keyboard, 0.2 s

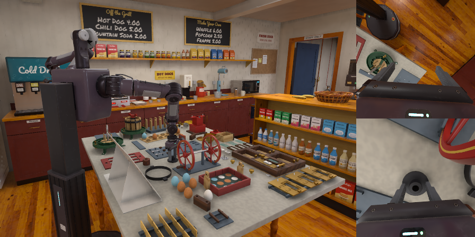R -44 597 1418, 0 100 0, -54 0 -84, 52. L -913 218 1667, 0 100 0, -86 0 51, 110. Base. Camera 621, 0 22 98, 100 1 0

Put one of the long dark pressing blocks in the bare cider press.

R> x40
